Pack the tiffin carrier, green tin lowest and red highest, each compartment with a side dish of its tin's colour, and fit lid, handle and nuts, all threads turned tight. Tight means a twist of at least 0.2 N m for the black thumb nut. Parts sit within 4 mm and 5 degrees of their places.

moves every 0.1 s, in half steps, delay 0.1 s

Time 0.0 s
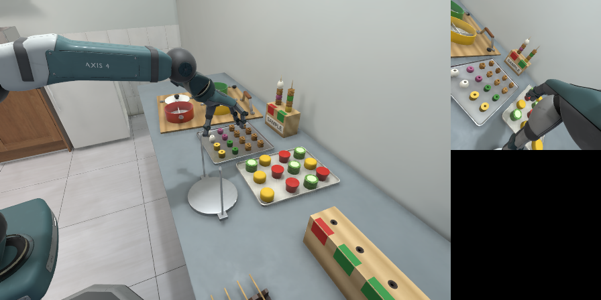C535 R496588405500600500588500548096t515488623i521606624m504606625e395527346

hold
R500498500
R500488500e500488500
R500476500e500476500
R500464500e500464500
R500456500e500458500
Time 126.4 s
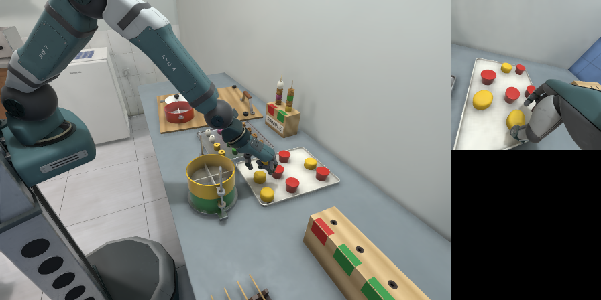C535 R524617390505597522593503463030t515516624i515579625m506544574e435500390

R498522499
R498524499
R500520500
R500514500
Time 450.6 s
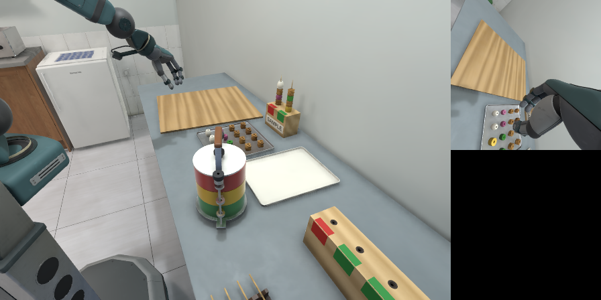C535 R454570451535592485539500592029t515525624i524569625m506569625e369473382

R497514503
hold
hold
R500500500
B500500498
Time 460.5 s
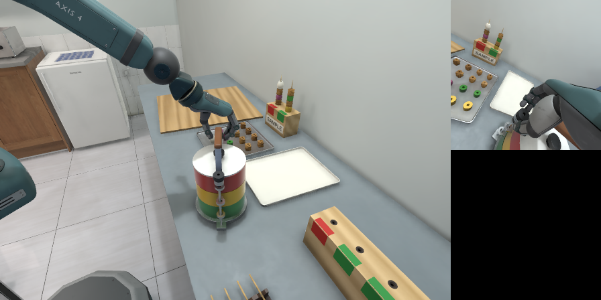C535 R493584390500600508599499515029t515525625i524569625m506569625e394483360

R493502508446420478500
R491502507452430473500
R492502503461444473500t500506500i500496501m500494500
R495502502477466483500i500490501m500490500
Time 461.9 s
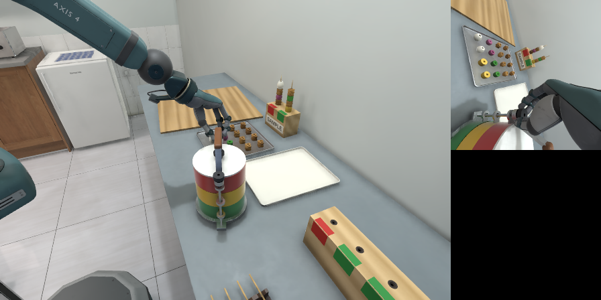C535 R492584390528592472571500571016t515532624i524562626m506564626e392482361

R503498497515522512500
R504498495522532517500t503527489i498486495m499485494
R504498495525536518500t504530487i497485494m499483493
R504498495526540516500t505532486i497485494m499482492
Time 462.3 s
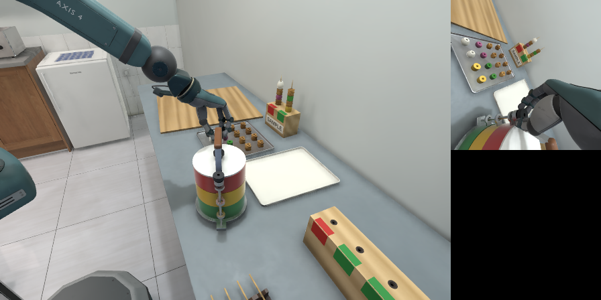C535 R492584390516597479582499557016t513532624i525561625m506564626e392483361

R504498495527540514500
R503498493525540512500t508531487m499483493
R503498493526540510500t510530488i497487495
R503498493527540508500t511528488i497488495m499484493
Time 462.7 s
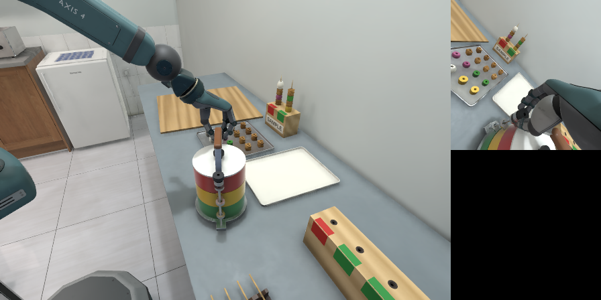C535 R493584390502600495595499532014t510532624i525560625m507564625e394483361

R501500492528540506500t511527489
R498500493526538504500t512526490i497488496
R498500493526536504500
R498500493525532501500
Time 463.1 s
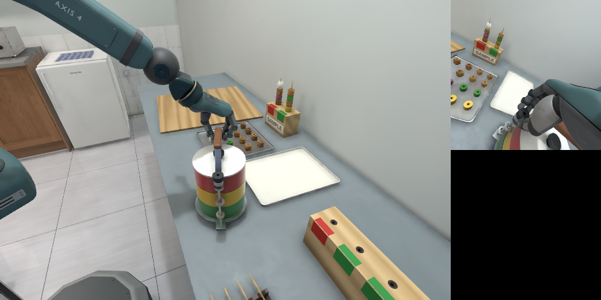C535 R493584390500599515600499505014t509533623i525560625m506565625e394483360

R498500493523530500500t513525490
R498500495520524499500t512524491m499485494
R498500495516518497500
R499500497509510499500t513524491i496487495
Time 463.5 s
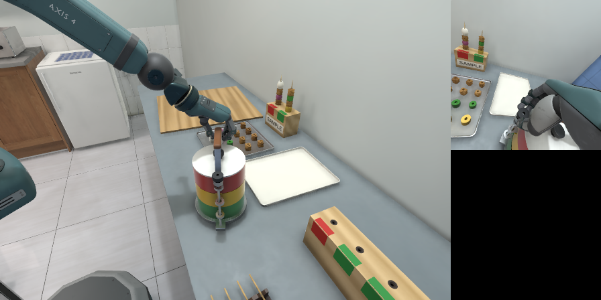C535 R493584390504596529599500486014t511533624i525561626m506564625e392482359

R499500497t510518494i497490496m500489496
Rt503506499i499497499m500496499
Rt500499500i500501500m500501500
Rt500497500i500503500m500502500
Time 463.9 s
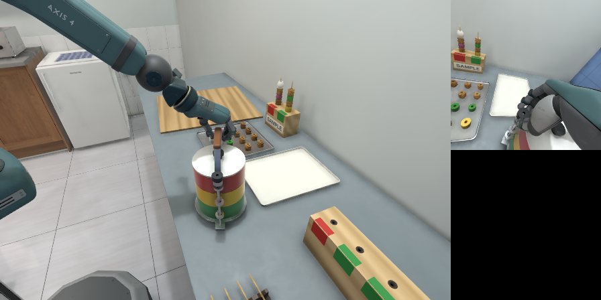C535 R493584389505595531599500483016t510532624i526562626m506565626e392482359

Rt501495500i500505500m500504500
Rt503492500i500508499m500507500
Rt503494501i499507499m500505500
Rt503497501i498503500m500499500
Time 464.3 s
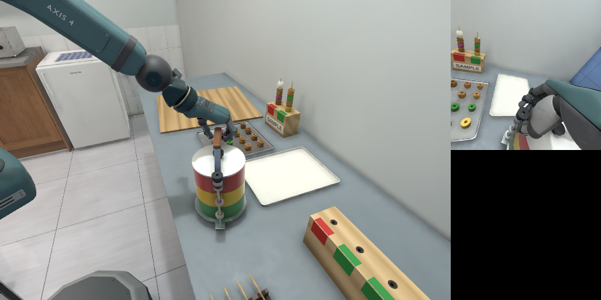C535 R492584389505595531599500483029t512526624i526569626m506571626e392482359

Rt502500500i498499500
Ri499498500
hold
Rt501500500
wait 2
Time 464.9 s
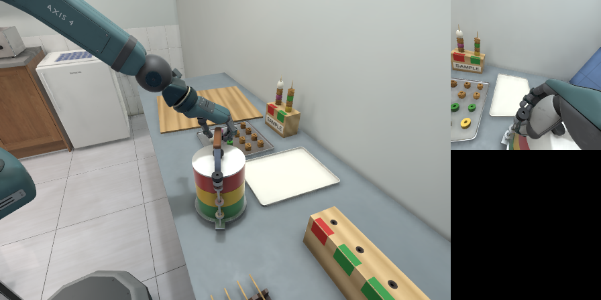C535 R493584389505595531598500483029t515525624i524569625m506569626e392482359

hold
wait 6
R501500503485480501500
R502498505465458502500
R501498509453440499500
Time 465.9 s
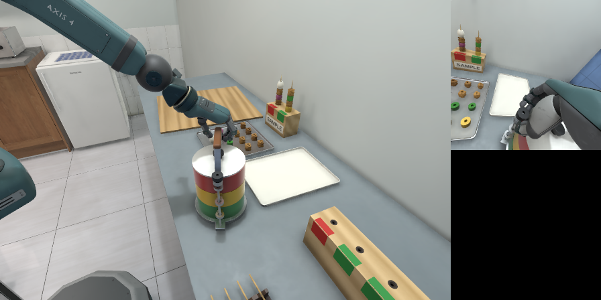C535 R493584389504596528599499488029t515525624i524569625m506569626e392482359

R501498509447428493500
R496500509446424484500
R495502509448424478500
R493502506453432476500
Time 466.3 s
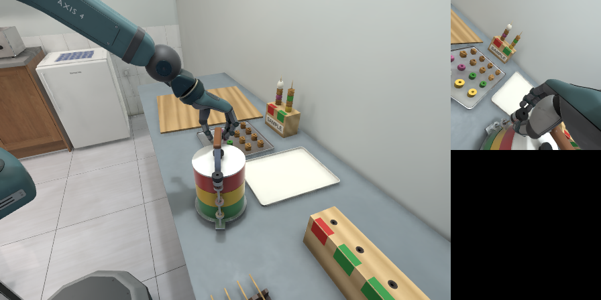C535 R493584389504600493593499536029t515525624i524569625m506569626e394483361

R494502504462446475500t500505500i500494500m500495500
R494500504478468483500t500510500i500490500
Ri500495500m500494500
Rt500504500i500500499m500499499
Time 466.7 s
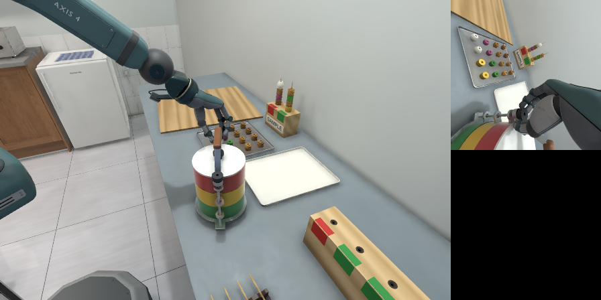C535 R492584390526592472573500569022t515529624i524565626m506566626e392482361

Rt501510497i499493498m500494498
Rt502521492i498486496m500489495
R500500500t502521492i498486496m500488495
Rt503522492i498486496m500488495
R500500500502502501500
R501500498506510507500
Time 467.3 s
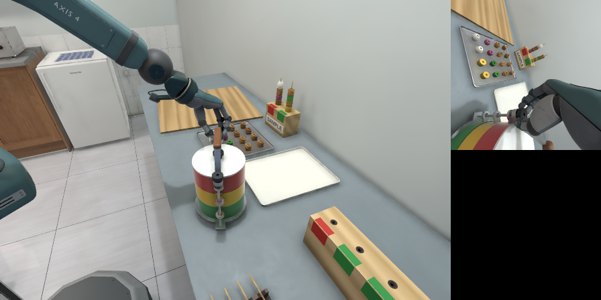C535 R492584390526592472572500569017t515531624i525563626m507563625e392482361

R503498497515520512500
R503498497522532517500
R504498495525538518500t504524491
R504498495526538516500t506527489i497486495m499487495
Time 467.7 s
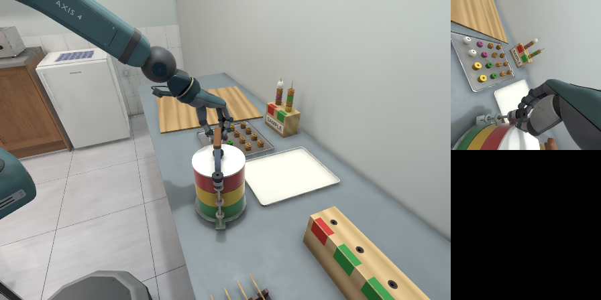C535 R492584390516596478581500558017t513531624i525562626m507563625e393483361

R504498495525540512500t507530487i496485494m498485494
R505498493526540510500t508532486i496485494m498484493
R504500491526540510500
R504500491527540508500t506530487
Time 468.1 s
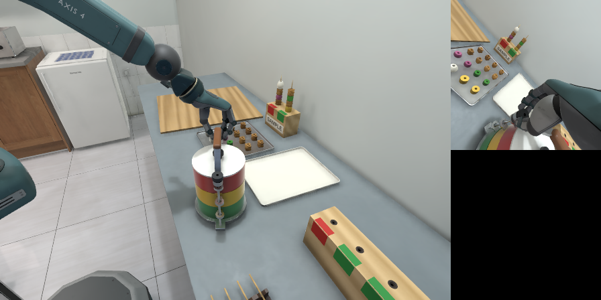C535 R492584390503600494594499534015t514532624i523560625m506564625e394483361

R502500490528540506500
R500500489527538502500
R500500489527536502500
R500500489525534501500
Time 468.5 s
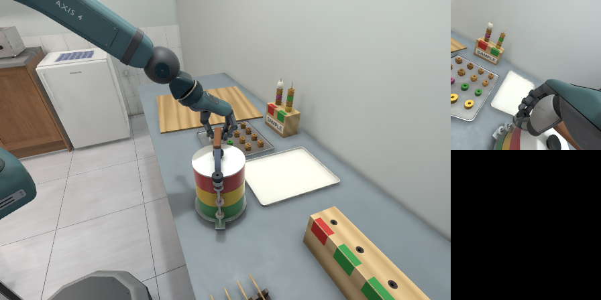C535 R493584390500599514600499506015t514532624i523560625m505564625e393483360

R498502489523530500500
R497502490520524497500
R497500490516518497500
R499500491509512499500
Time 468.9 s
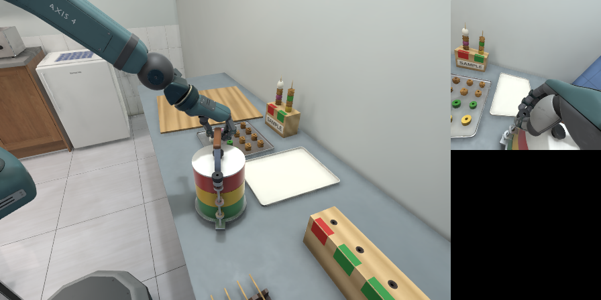C535 R493584390505595529599499486015t514532624i523560625m506565625e392482359

Rt506523491i499490496m500486494
R498500493t502508498i500497499m500495499
Rt500499500i500501500m500501500
Rt500497500i499503500m499503500
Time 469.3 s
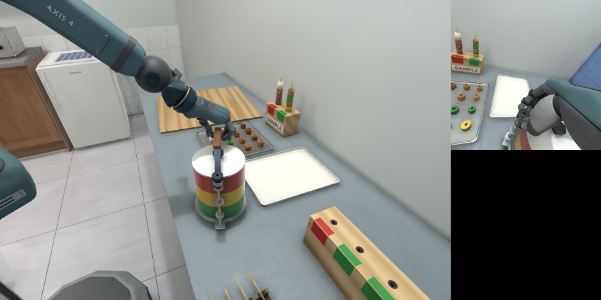C535 R493584390507594533598500481016t514532624i524560625m506565625e392482359

Rt500496500i499505500m499505500
Rt500494500i499507500m500506500
Rt501495500i500506500m501502500
Rt501497500m501499500
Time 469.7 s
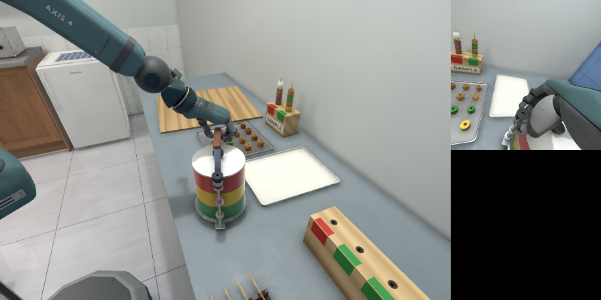C535 R493584389507594533598500480026t514527624i524566625m505570626e392482358

Ri500501500
Ri500499500
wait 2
R500500504482480502500
R502498507464456504500
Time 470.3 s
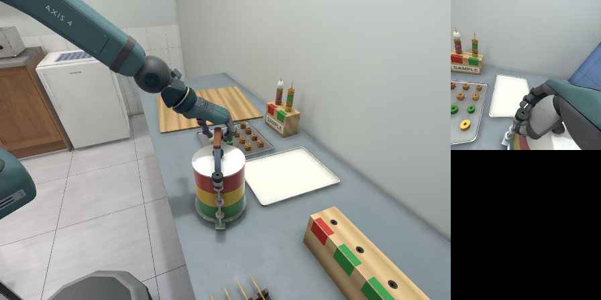C535 R493584389507594533598500481030t515524624i524569625m506569626e392482358

R503498510451438499500
R501498509447428493500
R496500509445422486500
R492502510446422480500
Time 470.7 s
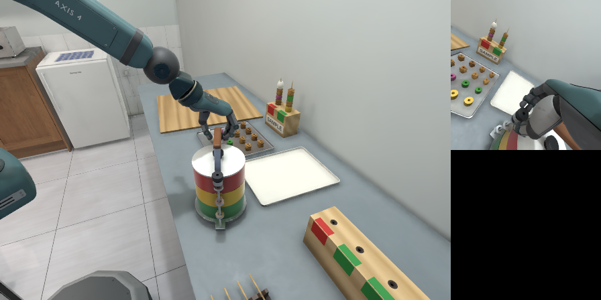C535 R493584389501600503598499521030t515524624i524569625m506569626e394483360

R493502508452430473500
R493500506462444475500t500505500i500494500m500494500
R494500504478468483500t500511500i500490500
R497500501492488493500i500495500m500494500
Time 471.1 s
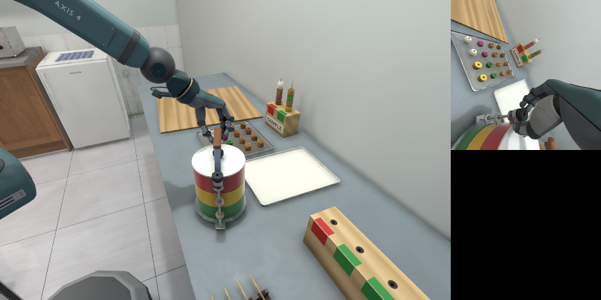C535 R492584390523594474576499565028t515525624i524568626m506568626e392482361

R500500500498498499500t500503500i500499499m500499499
Rt501504498i499495498m500495498
R500502500t502516494i498488496m500489495
Rt503527489i498484495m499484493
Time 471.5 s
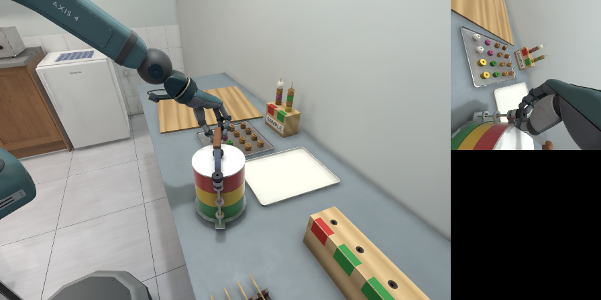C535 R492584390527592472572500569019t515530624i524564625m506565626e391482361

Rt503530488i498484495m499484493
hold
Rt503529488
R500500500502502501500
R501500498506510507500
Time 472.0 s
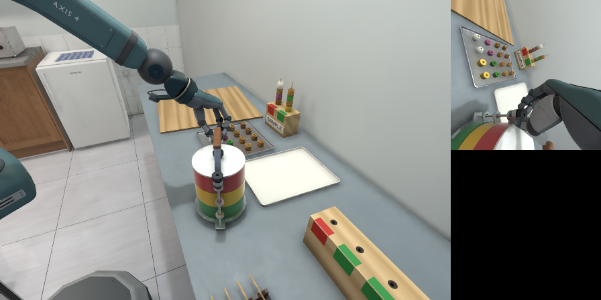C535 R492584390527592472572500569015t515532624i525561625m506564625e391482361

R503498497515522512500
R504498495522532517500
R504498495523536517500
R504498495526538516500
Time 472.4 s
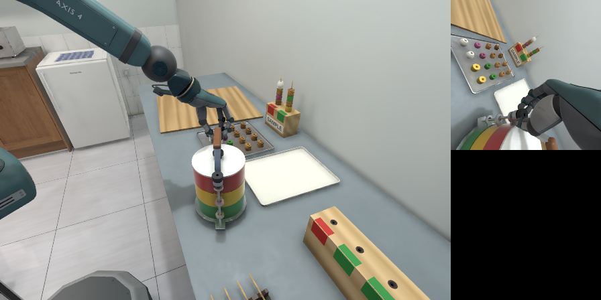C535 R492584390514597480583500556015t513532624i525560625m506564625e392483361

R503498493527540514500
R503498493528540511500t508529488
R503498493527540508500
R503498493528540506500
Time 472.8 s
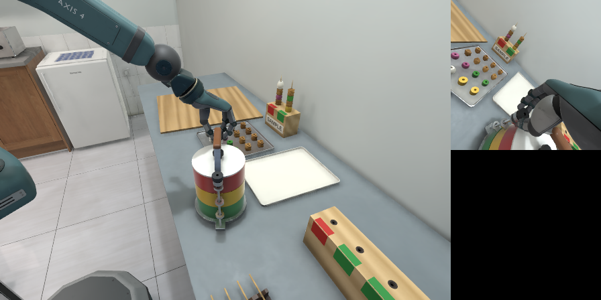C535 R492584390502600497595499530014t510533623i525559625m506564625e394483361

R501498492528540506500t512528488m500483493
R501500492526538504500
R499500491527536502500t514527489
R498500493525534501500
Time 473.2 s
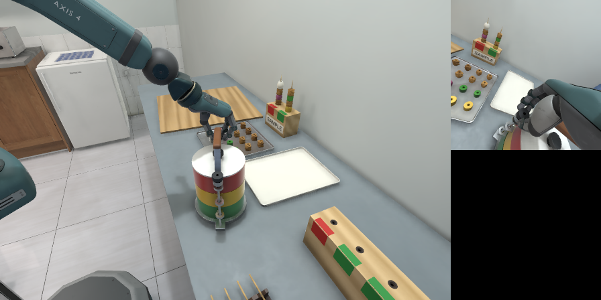C535 R492584390500599516600499503013t509533623i526559625m507565625e393483360

R498500493523530500500
R498500493520524499500t515525489i495487494m498483493
R498502495516518497500
R498500495509510499500i495486494m499484493
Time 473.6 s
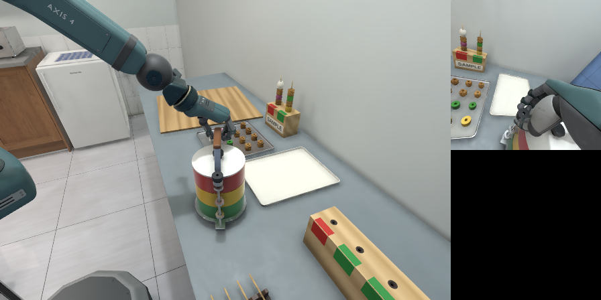C535 R492584389505595530599500484014t511533623i525561626m506565625e392482359

R500500496t511520493i497488496m500488496
Rt504507499i499496499m500495499
Rt500499500i500501500m500501500
Rt500497500i500503500m500503500
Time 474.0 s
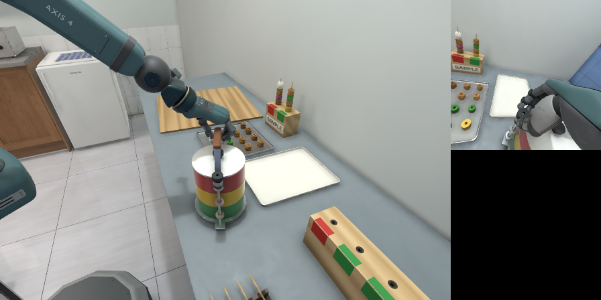C535 R492584389506594532598500481016t511532623i526562626m506565625e392482359

Rt500496500i500504500m500505500
Rt503493500i499507499m500506500
Rt503495501m500502500
Rt503497501i498503500m500499500
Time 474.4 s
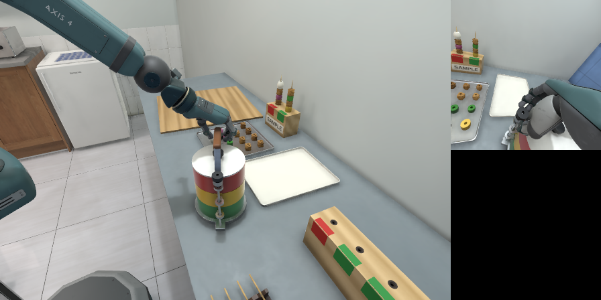C535 R492584389506594533598500481028t512526623i525568626m506571625e392482358

Rt502499501i499500500
hold
Rt501500500
Rt501500500
hold
R500500500498498499500
R501500503482480502500
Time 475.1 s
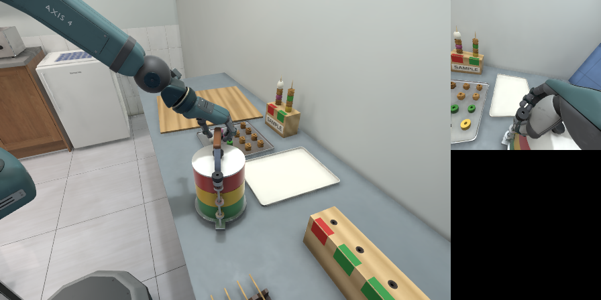C535 R492584389506594533598500481029t515525624i524569625m506569625e392482358

R502498507465458502500
R503498510451438499500
R500498511445426492500
R496498509444420485500
